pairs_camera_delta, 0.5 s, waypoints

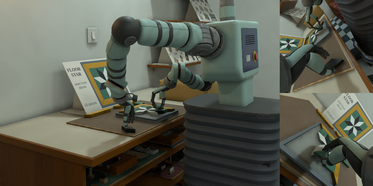R 90 64 1635, 0 98 18, -84 -10 53, 20, tips 13 23 104, 20 56 105, 5 56 105. L -48 122 1406, 0 98 18, -31 17 -94, 41, tips 13 -12 104, 20 -66 105, 6 -66 106. Base. Camera 423, 0 -98 -18

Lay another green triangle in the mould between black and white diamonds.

R: position x=+4 y=+1 z=+2 rotation rx=+0.0 ry=+1.0 rz=+0.1 grip=-14 thumb thumb_x=+1 thumb_y=+10 thumb_z=-2 index index_x=-1 index_y=-5 index_z=-1 middle middle_x=+0 middle_y=-5 middle_z=-2 | L: position x=+0 y=+3 z=+3 rotation rx=+0.0 ry=-0.5 rz=-0.1 grip=-2 thumb thumb_x=+0 thumb_y=-2 thumb_z=+0 index index_x=+0 index_y=+1 index_z=+0 middle middle_x=+0 middle_y=+2 middle_z=+0 | base forward=+0 left=+0 turn_left=+0.0
